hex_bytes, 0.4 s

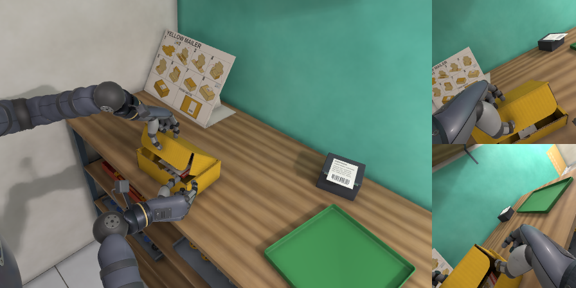R -50 566 558, 23 15 96, 97 0 -24, 16, tips 15 25 124, 15 69 125, 6 43 74, -10 40 66, -22 39 59. L -113 534 697, 24 97 -4, -65 13 -75, 31, tips 15 -15 124, 15 -78 125, 6 -44 70, -10 -41 63, -21 -39 57. Base. Camera 1501, 4 61 79, 100 -6 0

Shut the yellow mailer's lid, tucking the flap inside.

800800800800800800D4C8008008008008008008008008008008008008008008007E57FB87FAA57FC898E058017D280580182E8058008008008008008007FF7F97F3800800800
